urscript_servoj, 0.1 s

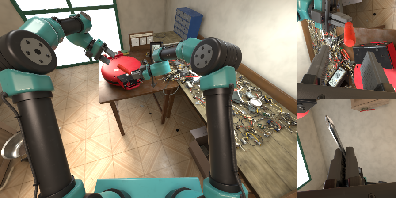R joints -14 50 78 62 51 -112, 687 81 243, 9 92 -38, -100 9 0, 3. L joints -1 39 63 28 83 -9, 699 215 361, -6 -74 -67, 6 66 -75, 52. Camera 48 -1 739, 66 -1 -75, -1 -100 0
servoj([-0.2517, 0.8774, 1.3595, 1.0834, 0.8954, -1.9621]) # right
rq_move(246) # right
servoj([-0.0100, 0.6752, 1.0962, 0.4933, 1.4461, -0.1497]) # left
rq_move(114) # left

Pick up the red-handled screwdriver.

servoj([-0.2511, 0.8775, 1.3601, 1.0846, 0.8961, -1.9629]) # right
rq_move(255) # right
servoj([-0.0292, 0.6821, 1.1253, 0.4987, 1.4045, -0.1511]) # left
